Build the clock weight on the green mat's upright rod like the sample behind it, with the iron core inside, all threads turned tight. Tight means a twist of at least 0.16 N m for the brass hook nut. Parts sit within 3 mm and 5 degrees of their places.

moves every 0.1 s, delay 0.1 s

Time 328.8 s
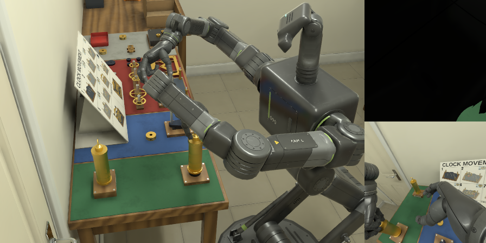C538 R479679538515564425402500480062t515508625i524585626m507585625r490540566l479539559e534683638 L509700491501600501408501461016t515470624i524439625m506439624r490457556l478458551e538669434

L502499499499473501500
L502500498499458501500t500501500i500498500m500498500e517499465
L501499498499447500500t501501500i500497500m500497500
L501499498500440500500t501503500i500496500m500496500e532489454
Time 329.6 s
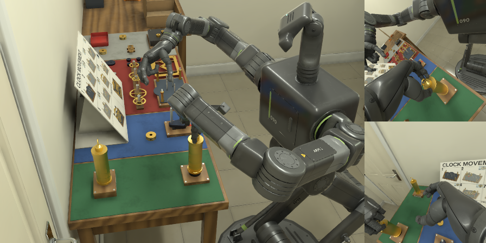C538 R479678537515564425402500480062t515508625i524585626m507585625r490540566l479539559e534682639 L509700491501600499492500400029t515476624i524432625m506432625r490458558l478460553e554663410

L501498499500445501500r500499503l500500503
L501498499500448501500r500500502l500500502
L502499500501450500500r500500502e528442523
L502499500501451500500
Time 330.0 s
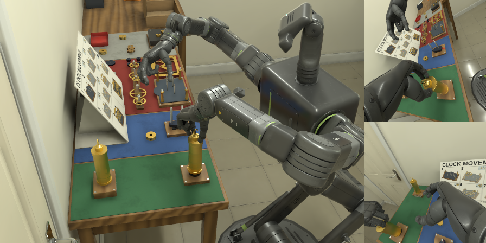C538 R479679538515564425402500480062t515508625i524585626m507585625r490540566l479539559e534683639 L509700491500600499561499421031t515476624i524430625m506431625r490458563l478460558e567646407

L501499500500450500500r500501501l501500501
L501499500500449500500r500501501
L500499499500446500500e503465554
L500499499500443500500r500500501e486485544
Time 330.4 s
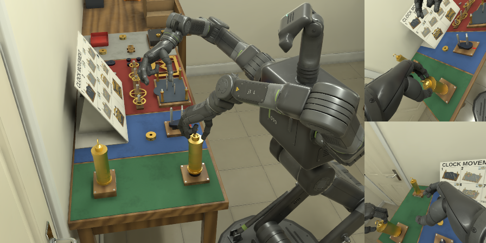C538 R479678538515564425402500480062t515508625i524585626m507585625r490540566l479539559e534683639 L509700491501600500597499474031t515476624i524430625m506431625r490459565l479461559e575624423

L500499499500440500500e469503536
L500499499500440500500e467507539
L500500499500439500500e470505545
L501500500500439500500t500498500i500501500m501502500e465515540
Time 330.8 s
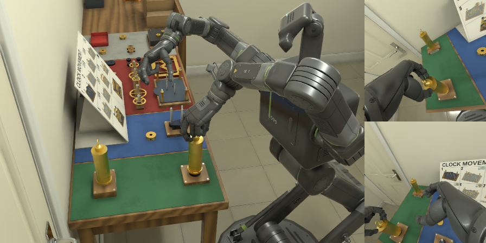C538 R479679538515564425402500480062t515508625i524585626m507585625r490540566l479539559e534683638 L509700491500600500588500548031t515476624i524430625m506431625r490459566l479461559e568622438

L502500501500447499500t500497500m500501500e461527523
L501500500500458499500t501492499i500503500m500504499r500500498l500500499e462534509
L500500499500473499500t500497500m500504500r500501500l500501500e473527503
L500500499500486500500t500496500i500504500m500505500e484517502
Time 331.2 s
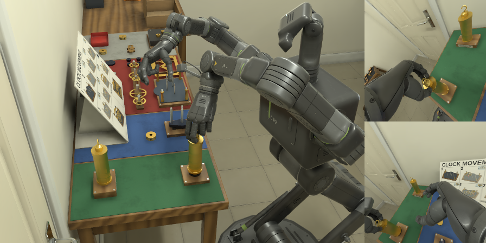C538 R479679538515564425402500480062t515508625i524585626m507585625r490540566l479539559e534683638 L509700491500600500535500594026t515473624i524432625m506432625r490459566l479461559e555629449

Lt499502500i500504500m500504500r500500501l500500501
L502499499500500500500i500504500
L502499500500510500500t500492498i499502499m500503499r500499499l500499500e497506491
L501499500501522500500t502482495i499506498m500507497r500500497l501500497
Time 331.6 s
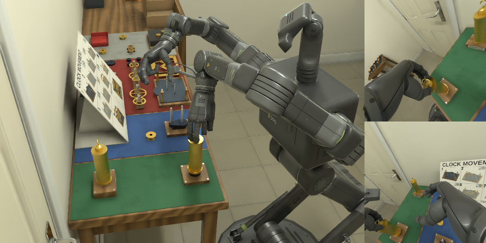C538 R479679538515564425402500480062t515508625i524585626m507585625r490540566l479539559e534683638 L509700491500600500523500597021t515472624i524436625m506437625r490460566l478461560e551634449

L501500499501537500500t501485496i499505498m500506497l501500497e508500475
L500499499500548500500t501486496i499507498m500507497r500500497
L501499499500556500500t501484495i499508498m500508497r500500497l501500497
L501499500500558500500t501483495
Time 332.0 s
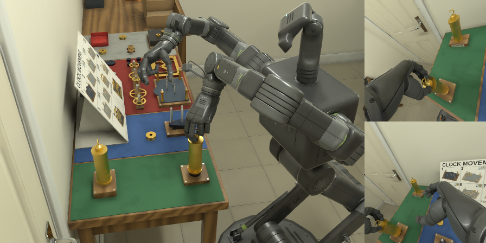C538 R479679538515564425402500480062t515508625i524585626m507585625r490540566l479539559e534683638 L509700491500600500561500579017t515469624i523436625m506438624r490460563l479461557e554634439

L501499500501558500500t501484495r500500497
L501499500501558500500t501486496r500499497l500500498
L501499500501558500500t502487496i499507498m499507497l500500498
L502499500500558500500t502488496i499506498r500499497l500499498e512538457
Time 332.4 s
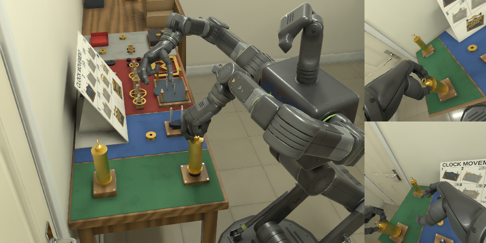C538 R479678537515564425402500480062t515508625i524585626m507585625r490540566l479539559e534683638 L509700491501600500599499514016t514468624i524436625m506437625r490460560l479461554e558643419

L502499500500557501500t502487496m500507497
L502499500500555501500r500499498l500499499
L502499500501554500500i499507498l500499499e493547485
L502499500501555500500t502485496m500508497r499499499
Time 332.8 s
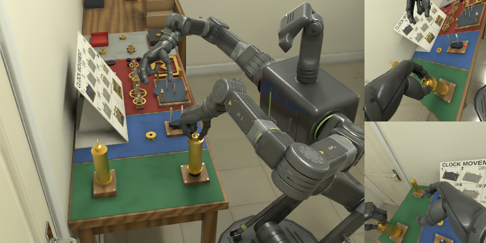C538 R479679538515564425402500480062t515508625i524585626m507585625r490540566l479539559e534683639 L509700491500600500582500443016t515468624i523436625m506438625r490459557l479460552e561658405

L502499500501557500500t501485495i499508498r499499499l500499499
L502499500500558500500t499485495i499506498r499498499
L503499500500554500500t498486495m500507497
L503499500500545500500
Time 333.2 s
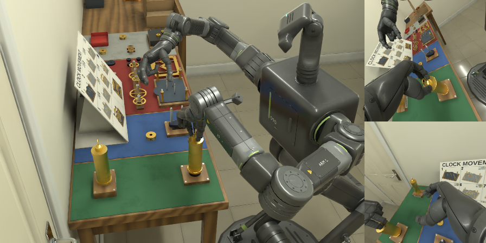C538 R479679538515564425402500480062t515508625i524585626m507585625r490540566l479539559e534683639 L509700491500600500524500403016t517468624i523437625m506438625r490457556l478458551e555674406

L503499500500534501500t499478492i499509497m500510496
L503499500500524500500t499474489i499511496m500512494
L503499499499518500500t499472488i499513496m500513494
L503499499499515500500i498512496
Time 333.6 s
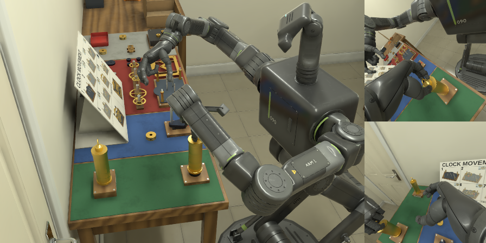C538 R479679538515564425402500480062t515508625i524585626m507585625r490540566l479539559e534683639 L509700491500600501475501403015t517468624i523438624m506439624r489457556l478458551e547679414

L503499500499514501500m499514494
L503499500499515500500
L502499500499515500500e492496513
L502499500499515500500
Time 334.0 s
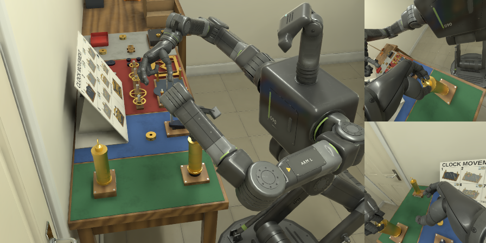C538 R479679538515564425402500480062t515508625i524585626m507585625r490540566l479539559e534683639 L509700491500600501457501410014t515468624i523439624m505439625r489457556l478458551e544680418

L502499500499514501500
L502499500499514500500e493495513
L502499500499515500500e495489511
L502499500499515500500
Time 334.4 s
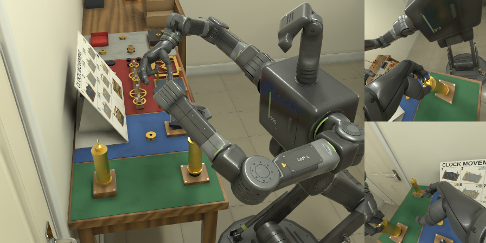C538 R479679538515564425402500480062t515508625i524585626m507585625r490540566l479539559e534683639 L509700491500600501441501420014t515468624i523439624m505439625r489457556l478458551e542679422

L502499500499515501500e495488512
L502499500499514501500e496485512
L503499500499514501500
L503499499499514500500
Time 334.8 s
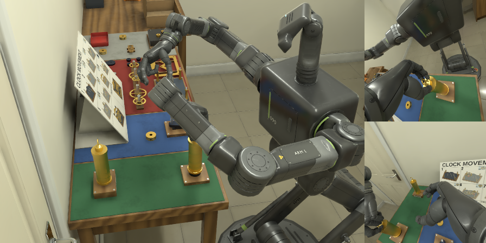C538 R479678538515564425402500480062t515508625i524585626m507585625r490540566l479539559e534683639 L509700491500600501426501433014t517468624i523438625m505439624r489457556l478458551e540674426

L503499499498515500500t497472488m501512494e494494514
L502499499498515500500e496486514
L503499499498515501500
L503499498499515501500t494472488e497487513
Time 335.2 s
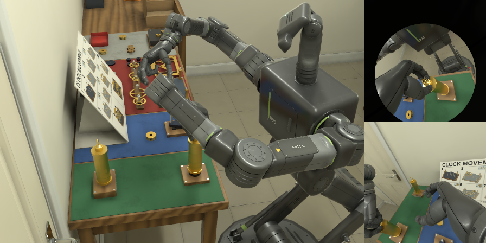C538 R479679538515564425402500480062t515508625i524585626m507585625r490540566l479539559e534683639 L509700491501600501415501447014t519468624i523438625m505440624r489457556l478458551e539672430

L503499498499512501500
L503499498499507500500
hold
Lt493472488m500511495
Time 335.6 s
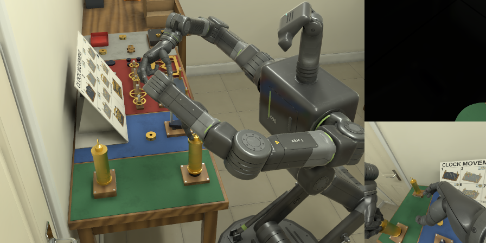C538 R479679538515564425402500480062t515508625i524585626m507585625r490540566l479539559e534682639 L509700491500600502408501460014t519468624i523438625m505440624r489457556l478458551e538669433

hold
Lt494478492i499509497m500509496
L503499498498499501500t498493498i500503499m501503499
L503499498498496501500t500501500i500499500m500499500
L503499498498489500500t500501500i500499500m500498500e504495493
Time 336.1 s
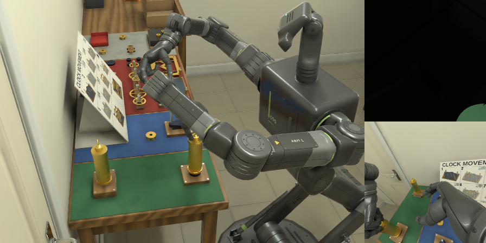C538 R479679538515564425402500480062t515508625i524585626m507585625r490540566l479539559e534682639 L509700491500600502408501460016t519469624i523437625m505440625r489457556l478458551e538669433

L502498498499479500500t500501500i500498500m500498500
L501497498499465500500t500501500i500497500m500498500
L501496499499453500500t500505500i500494501m500493500r500501501l500501501e521496463
L502495499499446500500t498512500i500488501m501486500e528490458
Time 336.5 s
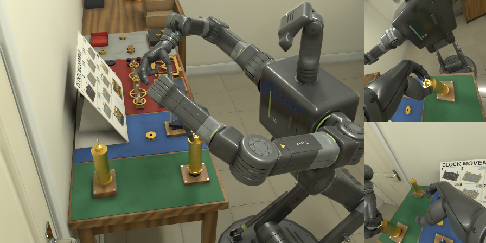C538 R479679538515564425402500480062t515508625i524585626m507585625r490540566l479539559e534682639 L509699491500600500426500433021t519472624i523435625m505437625r489457556l478458551e541668427

L502494499500444500500t497511500r500502506l501502505e532483459
L502493499500444500500t497507500r500501504l501501504e535479464
L501491499500444501500r500501507e537473470
L501490500500444501500l501501503e537466479
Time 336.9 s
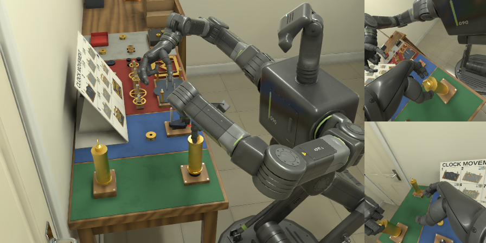C538 R479678537515564425402500480062t515508625i524585626m507585625r490540566l479539559e534683638 L509698491501600499490500400044t516483624i523424626m506423625r490459561l478460555e552663412

L501489500500446501500r500501505e537457489
L502488500501454500500r500500502l501501503e532458498
L502487499501464500500t500502500i500497500m500497501r500500501e525462505
L501488499501479500500
